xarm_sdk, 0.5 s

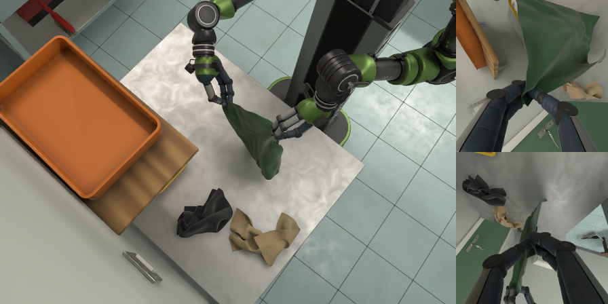R 381 -112 1072, 12 64 -76, -93 -20 -31, 0, tips 0 -6 145, 12 2 146, -12 5 147. L 394 83 1160, 74 -31 -60, -36 56 -74, 0, tips 0 3 145, 12 -4 146, -12 -4 147. Base. Camera 729 210 2141, -21 -19 -96, -66 75 0
right.set_servo_cartesian([381.4, -112.5, 1072.3, -158.1, 34.9, -65.2])
right.set_gripper_position(0)
right.move_thumb(0.0, -5.8, 145.2)
right.move_index(11.5, 2.1, 146.4)
right.move_middle(-11.5, 4.9, 146.7)
left.set_servo_cartesian([394.4, 83.3, 1159.9, -128.9, 17.5, -126.7])
left.set_gripper_position(0)
left.move_thumb(0.0, 2.5, 145.3)
left.move_index(11.5, -4.1, 146.5)
left.move_middle(-11.5, -3.8, 147.4)
base.move(0.0, 0.0, 0.0)

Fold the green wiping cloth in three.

right.set_servo_cartesian([381.2, -128.6, 1098.8, -157.9, 22.6, -63.5])
right.set_gripper_position(3)
right.move_thumb(0.0, 19.5, 129.7)
right.move_index(11.5, -18.0, 135.3)
right.move_middle(-11.5, -16.1, 135.4)
left.set_servo_cartesian([385.9, 84.4, 1142.0, -127.5, 7.0, -114.2])
left.set_gripper_position(1)
left.move_thumb(0.0, -23.2, 128.9)
left.move_index(11.5, 15.6, 135.4)
left.move_middle(-11.5, 17.8, 135.0)
base.move(0.1, 0.0, 0.0)
